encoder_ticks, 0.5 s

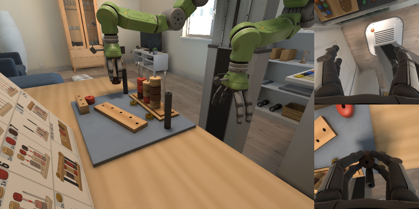R joints 1 -28 68 60 138 122 -122, 443 -203 881, 1 0 -100, -19 -98 0, 13, tips 19 -13 145, 18 15 145, -18 20 147, -18 -20 147. L joints -2 -50 0 133 30 -99 108, 142 196 808, 0 1 -100, -26 -97 0, 126, tips 18 74 147, 18 -74 147, -18 -74 147, -18 74 147. Torso joints 792. Base. Camera 665 528 1095, -47 -77 -43, -85 52 0
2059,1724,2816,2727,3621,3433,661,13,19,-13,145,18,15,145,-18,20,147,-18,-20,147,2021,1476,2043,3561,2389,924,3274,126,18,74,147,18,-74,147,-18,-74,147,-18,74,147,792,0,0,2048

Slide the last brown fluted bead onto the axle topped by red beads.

2032,1647,3028,2729,3453,3683,609,0,18,-7,142,18,3,141,-18,4,141,-18,-2,140,2022,1475,2043,3561,2389,924,3273,126,18,74,147,18,-74,147,-18,-74,147,-18,74,147,792,0,0,2048
